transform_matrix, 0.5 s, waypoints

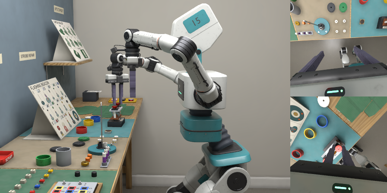R 480 -235 122, 0 0 -100, -91 -42 0, 29. L 397 192 242, 0 0 -100, 0 -100 0, 128. Base. Camera 414 1798 476, -5 -99 -15, -100 5 0
right matrix: 0.421 -0.907 0.001 0.480 -0.907 -0.421 0.001 -0.235 0.000 -0.001 -1.000 0.122; gripper: 0.029
left matrix: 1.000 0.001 0.000 0.397 0.001 -1.000 0.000 0.192 0.000 0.000 -1.000 0.242; gripper: 0.128
base: 0.000 0.000 0.000

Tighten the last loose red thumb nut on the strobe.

right matrix: -0.672 -0.741 0.001 0.481 -0.741 0.672 -0.001 -0.234 0.001 -0.002 -1.000 0.121; gripper: 0.001
left matrix: 1.000 0.001 0.000 0.397 0.001 -1.000 -0.001 0.193 0.000 0.001 -1.000 0.242
